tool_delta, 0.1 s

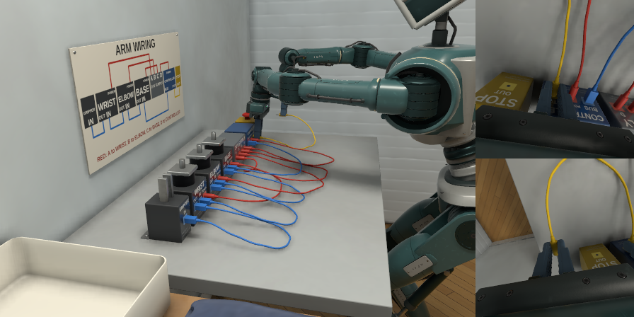R 164 383 1587, -8 100 2, -26 0 -97, 12. L 57 428 1443, -9 100 2, -27 0 -96, 12. Base. Camera 483, -1 34 94, 100 3 0

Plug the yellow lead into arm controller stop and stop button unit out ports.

R500500500500500500489 L502499499500500500489
